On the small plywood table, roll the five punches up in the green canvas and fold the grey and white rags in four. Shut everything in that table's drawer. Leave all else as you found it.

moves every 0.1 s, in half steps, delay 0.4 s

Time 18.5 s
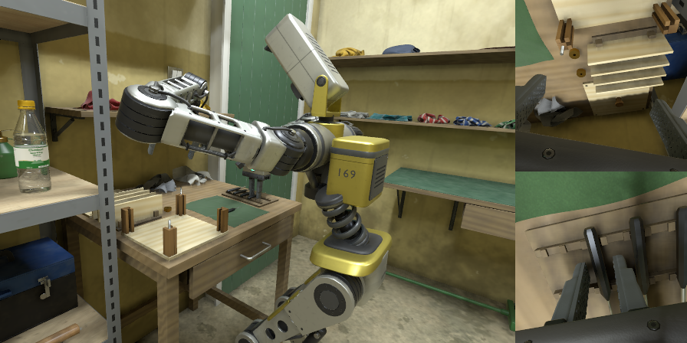C513 R501596538500600500423500564026e557521577 L435544466465590525418483445110e448510382

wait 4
R500488500
R500474498
R498462496
R493458491
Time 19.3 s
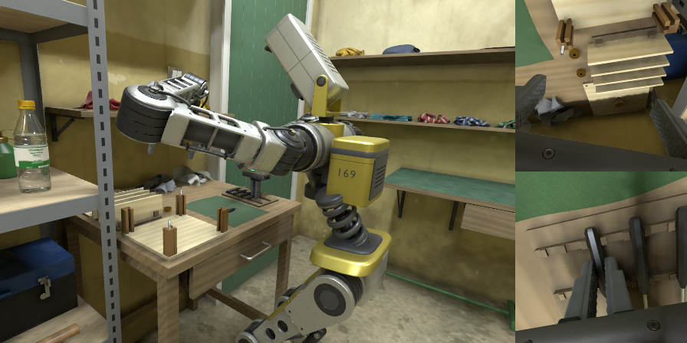C513 R501596538500600500423500564010e557521577 L435544466465590525418483445110e448510382

R478466472
R464478453e442480477
R453490439500498500500
R450498433
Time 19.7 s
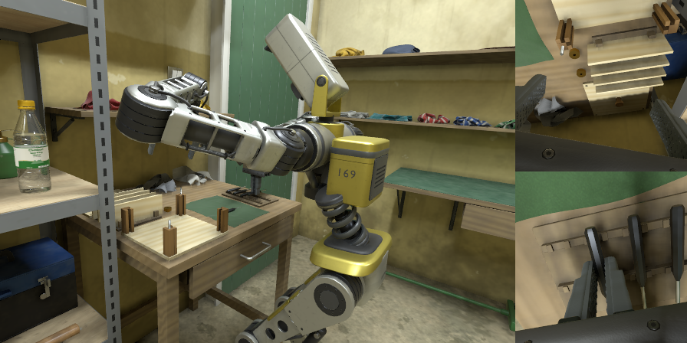C513 R500590537500600500423500564010e558518577 L435544466465590525418483445110e448510382

R450502431500496500500
R448500431
R448498431
R450500433498498502500
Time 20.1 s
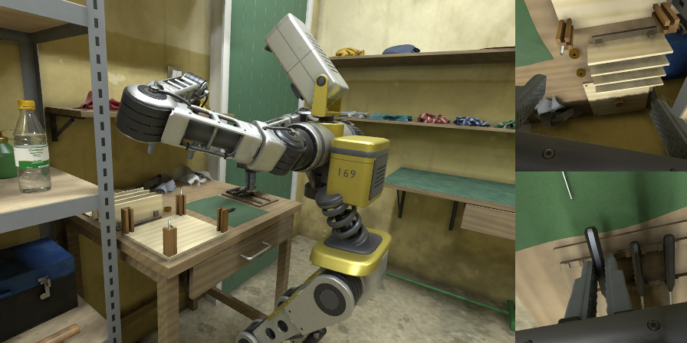C513 R491586525500600500423500564010e544515571 L435544466465590525418483445110e448510382

R453508438
R461518446500498500500
R475530468
R489542487
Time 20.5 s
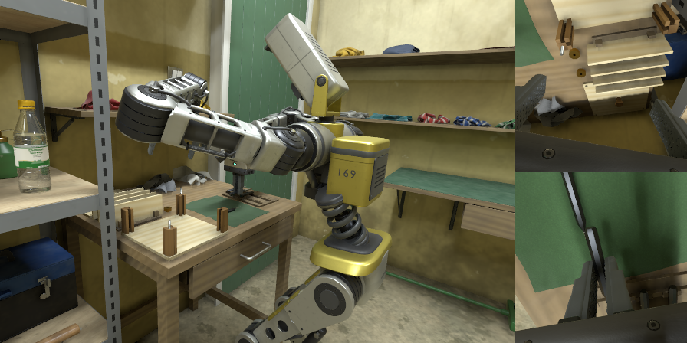C513 R481586512501600500422500562010e528516561 L435544466465590525418483445110e448510382

R498540498e494512495
R500530498e496512498
R500516500e498504498
Re500502500
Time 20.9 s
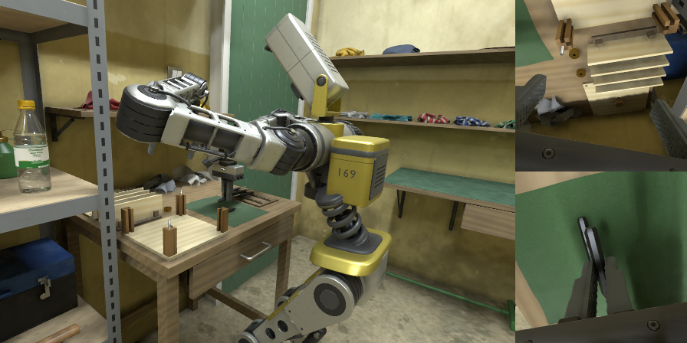C513 R474591502501600500421501561010e521520554 L435544466465590525418483445110e448510382

hold
hold
R500500500500500500516
hold
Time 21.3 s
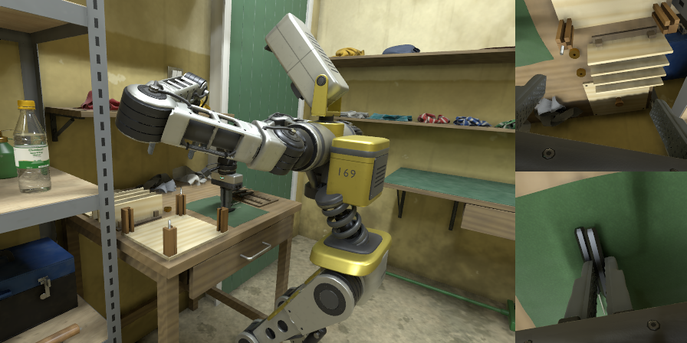C513 R474597502500600500421500561010e520522553 L435544466465590525418483445110e448511382

hold
hold
hold
hold
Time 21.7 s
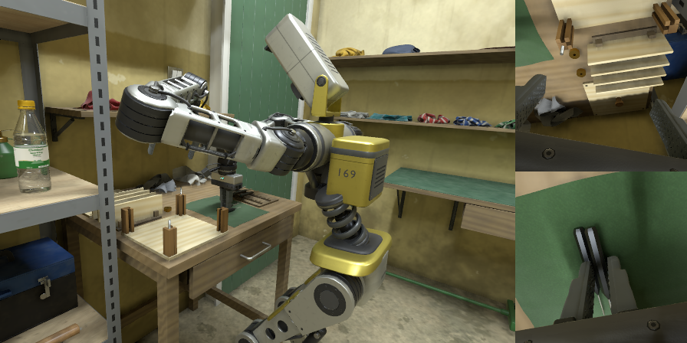C513 R474596502501600500421500561026e520522553 L435544466465590525418483445110e448510382

R500488500
R500476502
R502464504
R505460511
R515468534
R525482557500502500500
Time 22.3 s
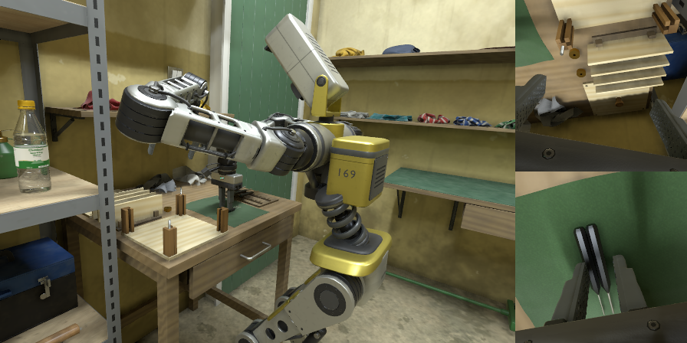C513 R474594502500600500421500561026e521520554 L435544466465590525418483445110e448510382

R534494571
R535498576500502500500
R535500576500502500500
R535500578
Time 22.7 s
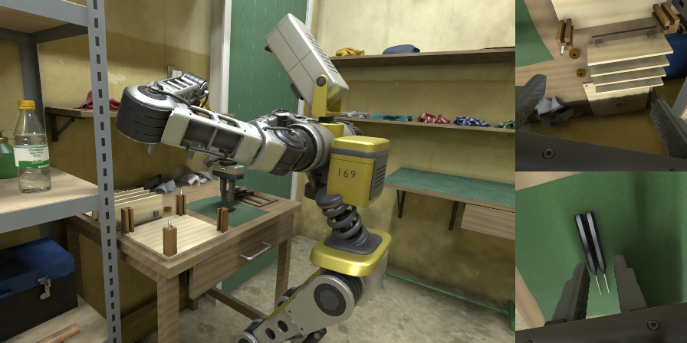C513 R476588507500600500421500562026e526517559 L435544466465590525418484445110e448510382

R535500578500502498500
R533502577e563494532
R533504573500502500500e562500528
R530508567e556506523
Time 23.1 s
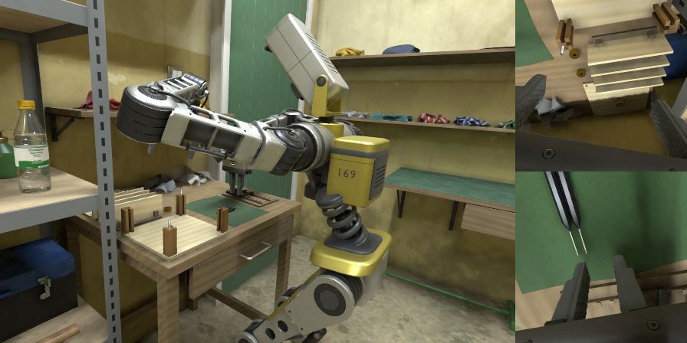C513 R484587523500600500422500563026e540517569 L435544466465590526418484445110e448510382

R520522546502502500500
R510536523
R503538506
R500530502
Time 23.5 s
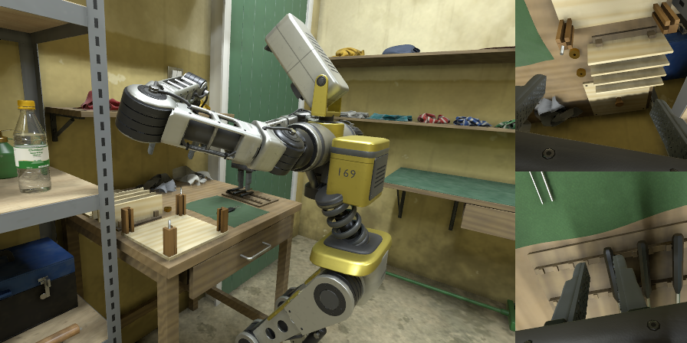C513 R491588539500600499423501564026e553517576 L435544466465590525418484445110e448510382

R500516500
hold
R500500498
hold
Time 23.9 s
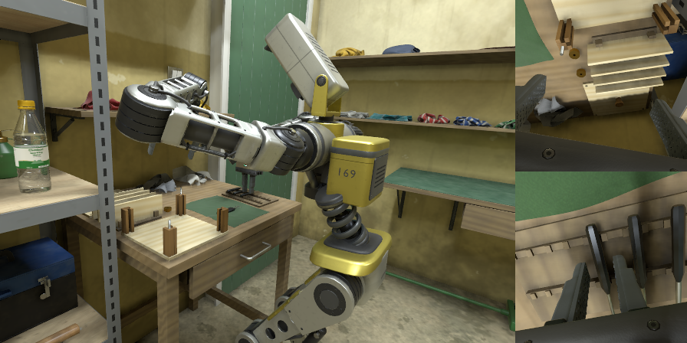C513 R493594544500600500423500564026e554521576 L435544466465590525418483445110e448510382

R500500500500500500474
R500500500
hold
hold
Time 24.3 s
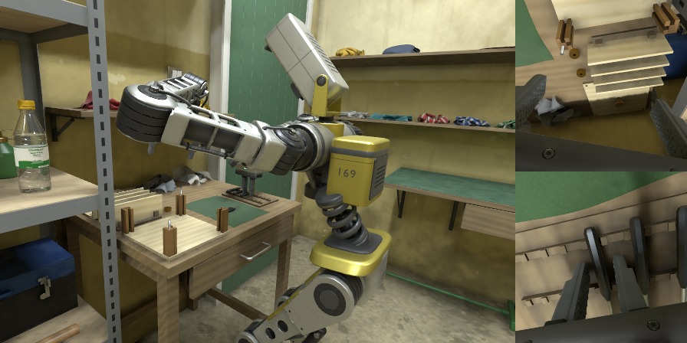C513 R493596544500600500424500564026e554521576 L435544466465590525418483445110e448510382

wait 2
R500488500
R498474500
R496460496
R495456489
R483466468
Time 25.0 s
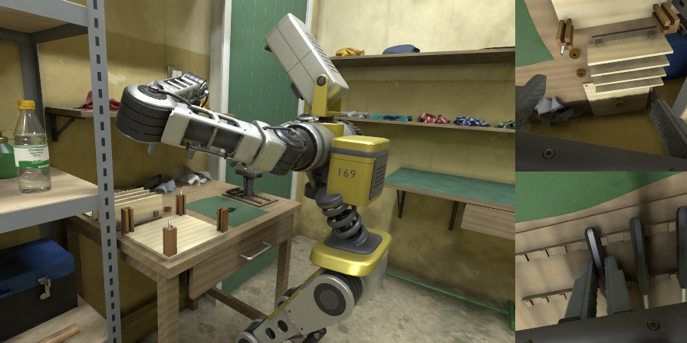C513 R493596544500600500424500564010e554521576 L435544466465590525418483445110e448510382

R471480445500498500500
R462492430e438488472
R461498426500498500500e433490466
R459500424498498500500
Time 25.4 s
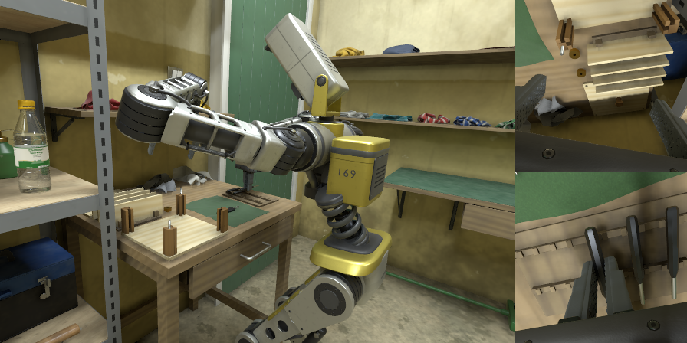C513 R492588542500600500424500565010e553517575 L435544466465590525418483445110e448510382

R459500422498498500500
R459498422500498500500
R459500424
R462508430500498502500
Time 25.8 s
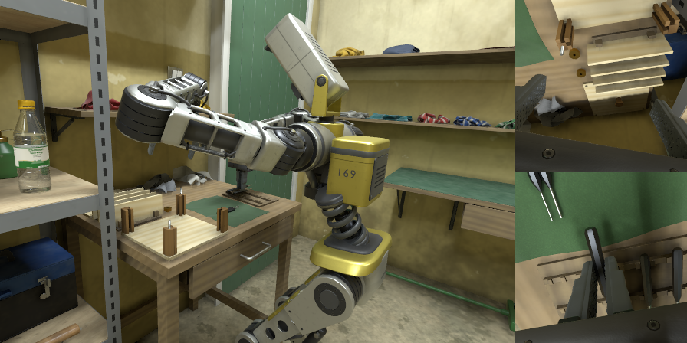C513 R484586527500600500423500563010e538516568 L435544466465590525418483445110e448510382

R469518439
R479532462500498500500
R491544485500498500500
R498542498
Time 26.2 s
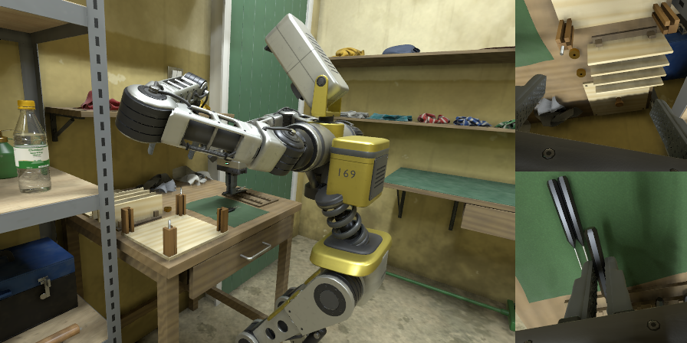C513 R475586511501600500422501562010e525517558 L435544466465590525418483445110e448510382

R500530500
R500516500
hold
hold
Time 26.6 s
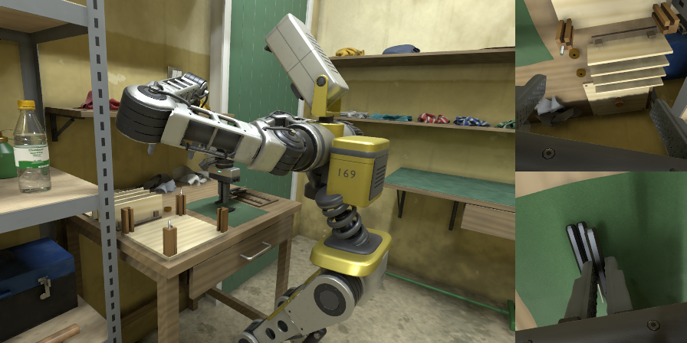C513 R472594504501600500421500561010e520521553 L435544466465590525418483445110e448510382

hold
R500500500500500500516
hold
hold
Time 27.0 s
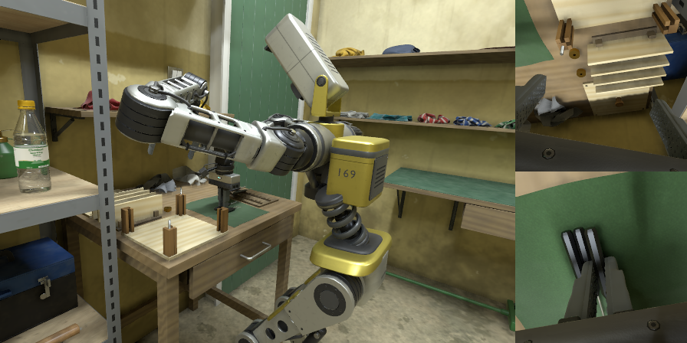C513 R472597504500600500421500561010e520523553 L435544466465590525418483445110e448510382

hold
hold
hold
R500488500
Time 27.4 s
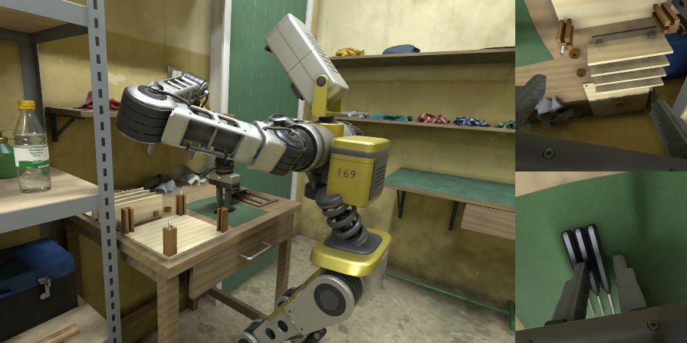C513 R472597504500600500421500561026e520523553 L435544466465590525418483445110e448510382

R500474502
R501462506
R505458512
R511468537
R518482562500502500500e541480538
R523494578e550486545
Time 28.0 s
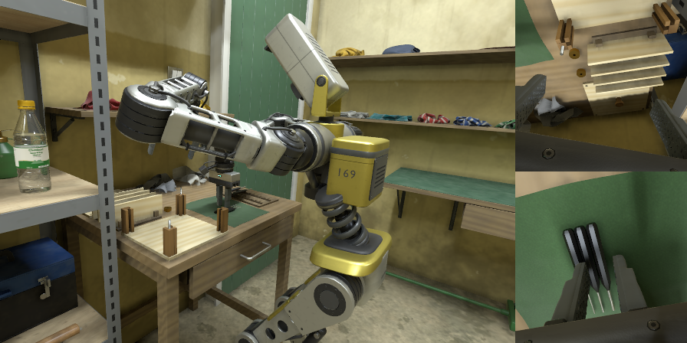C513 R472593504500600500421500561026e521520554 L435544466465590525418483445110e448510382

R525498583500502500500e556498547
R524500585e558504545
R526500585500502498500e557502539
R526500585500504498500
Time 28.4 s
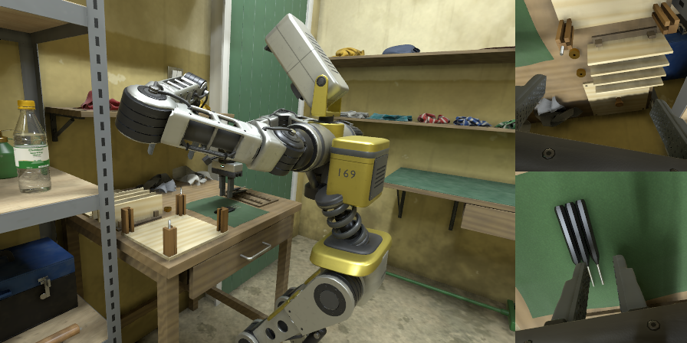C513 R475587514500600500421500562026e529516561 L435544466465590525418483445110e448510382

R524500585
R523504582
R521508574500502500500
R515522552
